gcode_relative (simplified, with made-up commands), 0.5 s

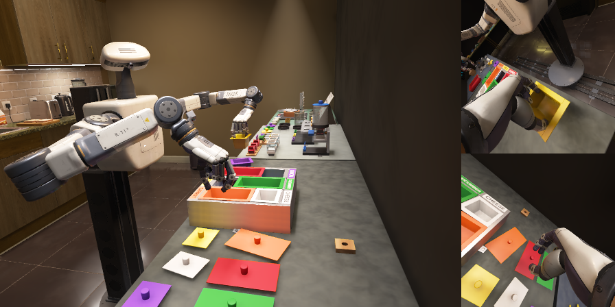R 520 -361 993, 0 0 -100, 100 1 0, 30, tips 15 24 124, 24 69 125, 6 69 125, -10 40 66, -21 39 60. L 405 400 949, 0 1 -100, 50 86 1, 41, tips 10 -7 124, 20 -84 126, 6 -44 74, -9 -40 66, -22 -39 60. Base. Camera 760 -1043 1282, -26 92 -27, 96 26 -6

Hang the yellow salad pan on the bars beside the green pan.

T2 G91 G1 X8.9 Y-114.3 Z4.6 A0.1 B-0.2 C0.5 S62.8
